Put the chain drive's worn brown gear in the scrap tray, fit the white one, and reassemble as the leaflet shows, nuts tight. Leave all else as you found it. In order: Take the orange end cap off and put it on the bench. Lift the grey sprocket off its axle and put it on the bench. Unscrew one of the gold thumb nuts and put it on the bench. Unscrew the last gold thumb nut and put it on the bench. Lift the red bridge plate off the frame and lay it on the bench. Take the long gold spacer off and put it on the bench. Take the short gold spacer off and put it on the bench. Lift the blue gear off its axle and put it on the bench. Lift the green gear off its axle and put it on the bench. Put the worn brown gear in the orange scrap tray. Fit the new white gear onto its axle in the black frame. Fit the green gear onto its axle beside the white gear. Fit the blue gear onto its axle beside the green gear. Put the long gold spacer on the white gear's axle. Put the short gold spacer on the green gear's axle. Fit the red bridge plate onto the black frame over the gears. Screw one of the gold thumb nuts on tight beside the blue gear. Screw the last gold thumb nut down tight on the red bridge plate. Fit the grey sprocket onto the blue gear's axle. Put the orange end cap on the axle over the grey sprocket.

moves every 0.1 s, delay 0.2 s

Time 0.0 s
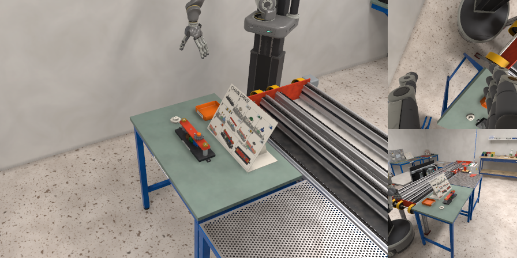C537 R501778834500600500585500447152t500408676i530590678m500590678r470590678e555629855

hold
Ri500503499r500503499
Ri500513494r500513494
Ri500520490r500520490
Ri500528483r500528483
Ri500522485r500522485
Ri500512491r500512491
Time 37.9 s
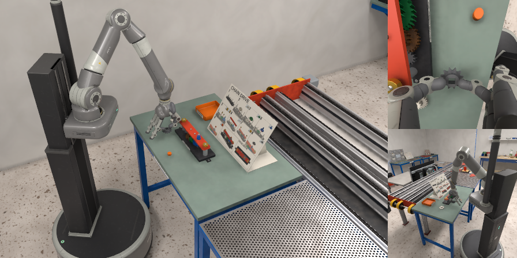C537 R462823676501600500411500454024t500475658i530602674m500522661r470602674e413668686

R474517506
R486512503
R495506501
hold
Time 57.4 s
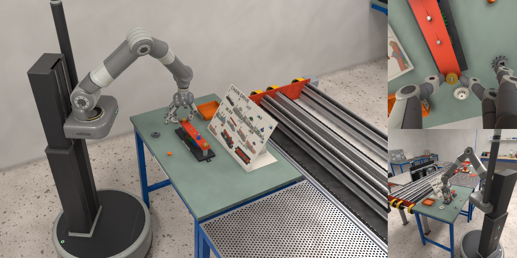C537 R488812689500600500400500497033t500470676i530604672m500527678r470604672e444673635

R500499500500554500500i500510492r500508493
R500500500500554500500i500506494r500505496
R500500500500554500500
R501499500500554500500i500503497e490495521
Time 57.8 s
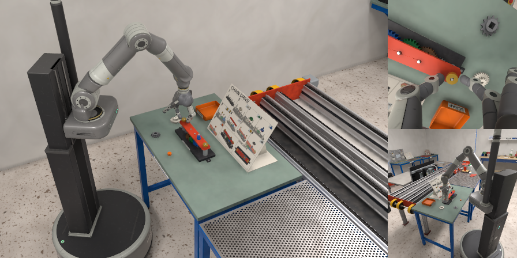C537 R488812689500600500429500571035t500470676i530622660m500528678r470622659e441670642

R500500500500554500500i500503497
R500500500500554500500i500503497
R500500499500554500500i500503497
R500499500500554500500i500503497
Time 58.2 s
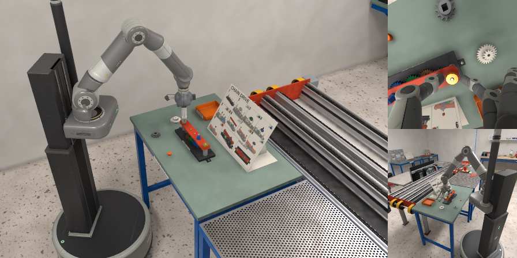C537 R488812689500600500506500600035t500470676i530621661m500528678r470625657e437668651

R500500500500554500500i500503497
R500500500500554500500
R500500499500553500500i500503497
R500500499500553500500i500503497
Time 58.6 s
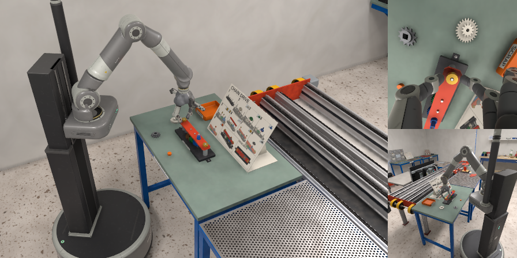C537 R489812689500600500578500562035t500470676i530618662m500528678r470625657e433667658

R500500500500554500500
R500500500500554500500i500505496
R500500500500554500500
R499500499500554500500
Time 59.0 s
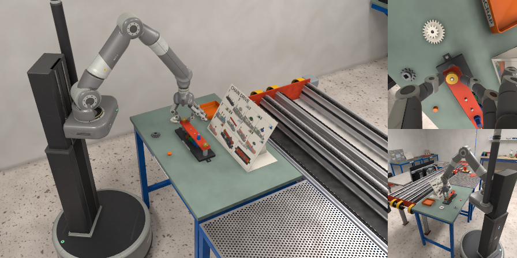C537 R489812689500600500599500484035t500470676i530616665m500528678r470625657e430667666

R499500500500554500500i500505496
R500500500500554500500i500504496
R500500500500554500500
R500500500500553500500i500504496
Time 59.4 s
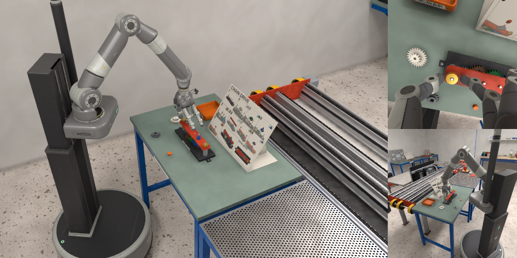C537 R489812689500600500554500416035t500470676i530621660m500528678r470625657e426668674

R499500500499553500500
R499500500499554500500
R499500500500554500500
R500500500500554499500
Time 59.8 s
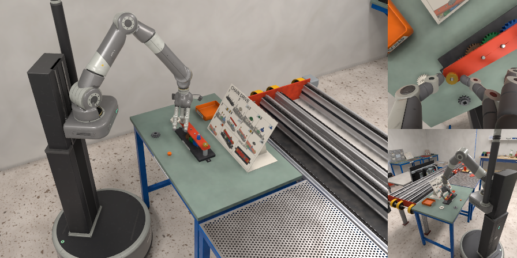C537 R488812689500600500474500403035t500470676i530621660m500528678r470625657e421671683

R500500500499554500500i500505496
R500500500499553500500t500501500i500503497m500498500
R500500500500553500500t500505500m500495500
R499501500500552500500e485522529
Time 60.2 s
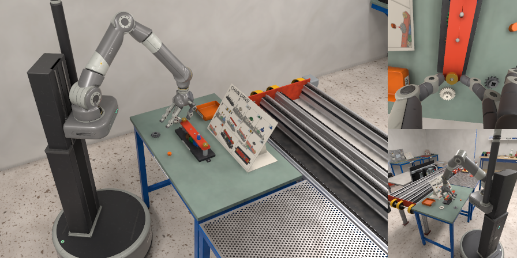C537 R488812689500600500411500455035t500470676i530622659m500528678r470625657e416676693

R500500500500537500500m500495500e486523527
R500500501500516500500t500499500m500495500
Rt500499500m500499500
Rt500506498i500498502m500492497r500498501
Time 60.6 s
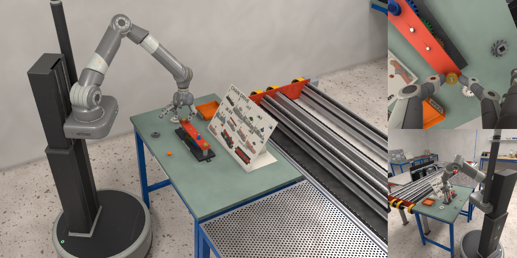C537 R488812689500600500403500526027t500473676i530624657m500523678r470625657e410684704

Rt500512497i500493506m500484494r500495504
Rt500515495i500493506m500478491r500493506
Ri500492506r500492506
Rt500514495i500492506r500492506
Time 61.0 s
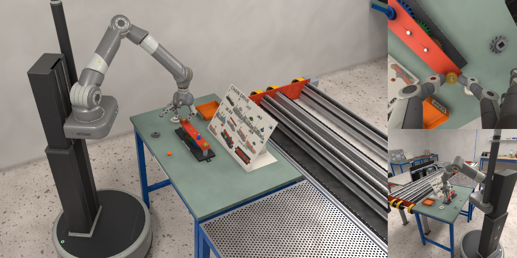C537 R488812689500600500404500528024t500474675i530622659m500521678r470622659e410685705

R501500499i500492506r500492506
Ri500492505r500492505
R500499499i500492505r500492505
Ri500492505r500492505
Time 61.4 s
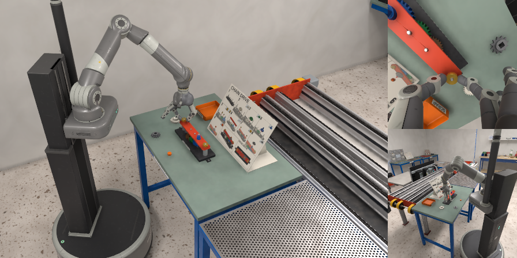C537 R488812689500600500404500528023t500475675i530613667m500521678r470613666e410685705

R500500499500494499500i500492505r500492505
R500500499500473500500i500492504r500492505
R500499498500453500500
R500499498500444500500
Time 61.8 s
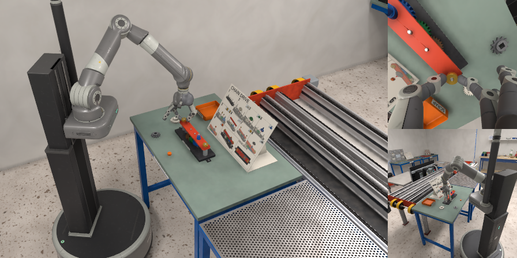C537 R488812689500600500403500524023t500475675i530603673m500521678r470604672e410685705

R500499499500443500500i500496501r500499500
R501499499500443500500
R500499499500443500500
R500499499500443500500r500498501
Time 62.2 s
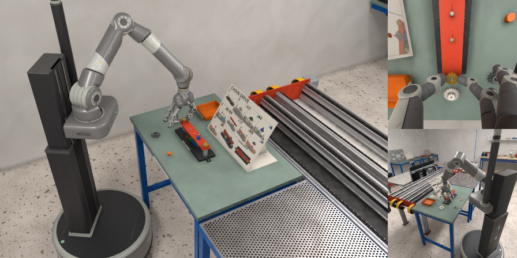C537 R488812689500600500414500448023t500475675i530596675m500521678r470598676e415677695

R500499499500443500500
R501499499501442500500
R501500499501443500500
R500499499500443500500
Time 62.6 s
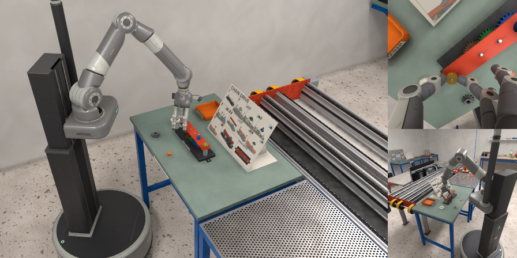C537 R488812689500600500486500401023t500475675i530594676m500521678r470597676e420672685

R500499499500443500500
R500500499500443501500
R500499499500443501500
R500499499500443500500
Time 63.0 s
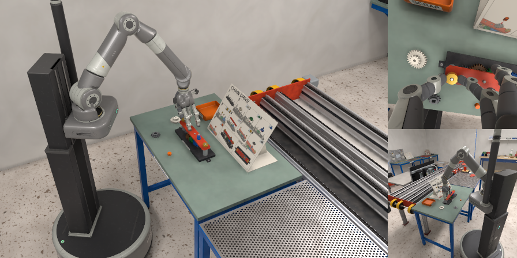C537 R489812689500600500567500426022t500475675i530594676m500520677r470596676e425669675

R500499499500443500500
R500500499500443501500
R500500499500443501500
R500499499500443501500
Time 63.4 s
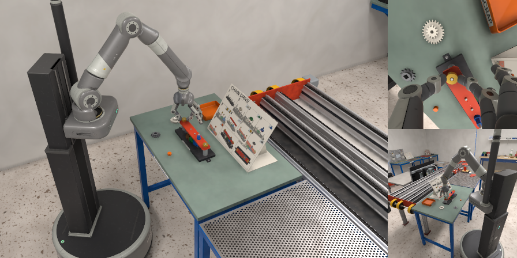C537 R489812689500600500600500505023t500475675i530594676m500521677r470596676e429667666

R499499499500443500500
R499500499500444500500
R499499499500443501500
R500499499500443501500
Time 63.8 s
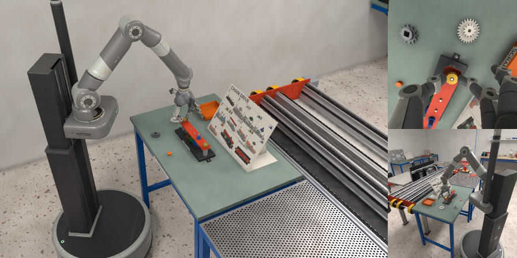C537 R489812689500600500560500580023t500475675i530594676m500521677r470596676e433667657

R500500498500443500500
R499500498500443500500
R500500498500444500500e507503485
R500500499499445500500
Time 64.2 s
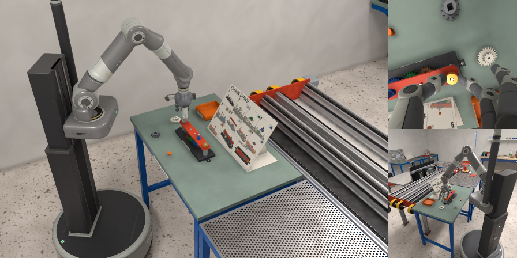C537 R489812689500600500476500597023t500475675i530594676m500521678r470596676e437668649

R500499499499445500500t500510497m500484494
R500500499500445501500t500503499m500494498
R500500498500449500500t500499500m500501500
R500500499500467500500t500497500m500501500
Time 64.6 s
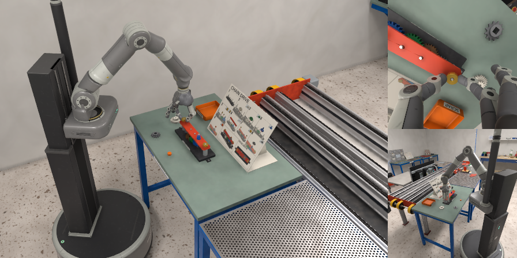C537 R488812689500600500411501545023t500476675i530594676m500521678r470596676e440670642

R499500499500488500500t500496500m500502500
Rt500496500m500502500
Ri500504498m500503500r500504498
Rt500499500i500506498r500505497
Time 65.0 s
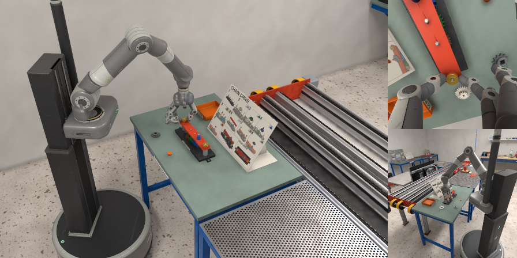C537 R488812689500600500400500495028t500473675i530594676m500524678r470596676e443671637

Ri500517491m500502500r500516491
Ri500520488r500516490
R499500501t500499500i500519488m500501500r500516489
Ri500514490r500514489
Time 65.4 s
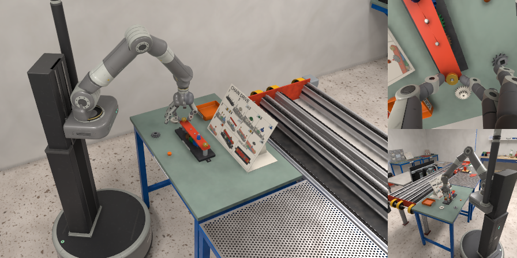C537 R488812688500600500400500496033t500471675i530601673m500527678r470602673e443671637

Ri500508493r500511492
Ri500504497
Ri500505496r500503497
R500500500500511500500r500501499
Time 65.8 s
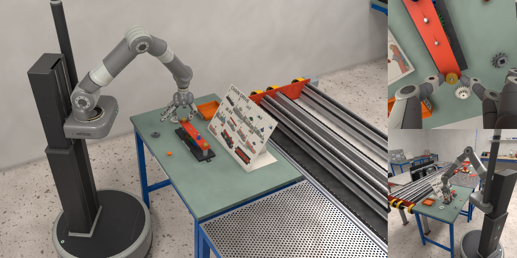C537 R488812689500600500400500496035t500470675i530621661m500528678r470621660e443671637

R500500500500533500500i500502498
R500499501500549500500
R500499501500554500500i500502498
R500500500500555500500
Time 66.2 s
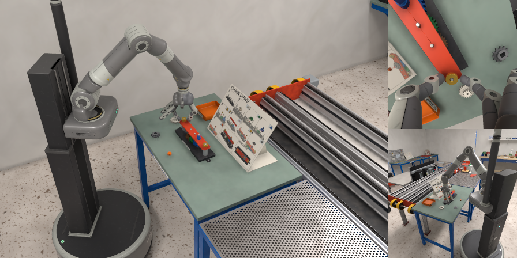C537 R488812689500600500402500519035t500470675i530624658m500528678r470625657e442671639

R500500499500556500500
R500500500500557500500
R500500500500557500500
R501499500500557500500
